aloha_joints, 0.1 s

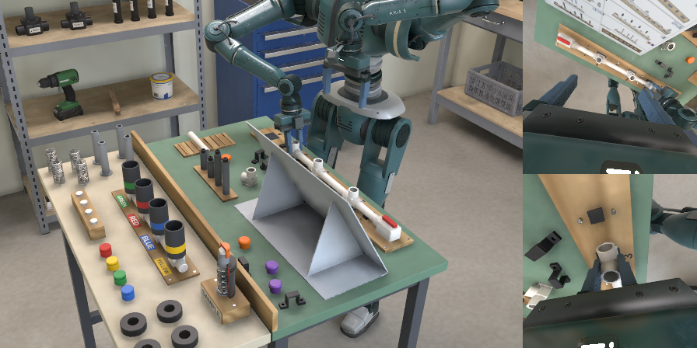R joints 71 25 -115 120 -129 63 32, 277 -23 40, 5 19 -98, -97 26 0, 28. L joints -34 130 43 118 120 -77 50, 383 242 344, 0 0 -100, 0 -100 0, 110. Torso joints 490. Base. Camera 1554 1145 997, -59 -61 -52, -72 69 1
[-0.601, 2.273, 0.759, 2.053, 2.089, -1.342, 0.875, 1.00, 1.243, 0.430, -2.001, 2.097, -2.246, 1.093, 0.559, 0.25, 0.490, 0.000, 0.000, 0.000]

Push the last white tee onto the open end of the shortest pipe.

[-0.601, 2.273, 0.759, 2.054, 2.089, -1.342, 0.876, 1.00, 1.238, 0.397, -1.986, 2.068, -2.233, 1.099, 0.558, 0.00, 0.490, 0.000, 0.000, 0.000]
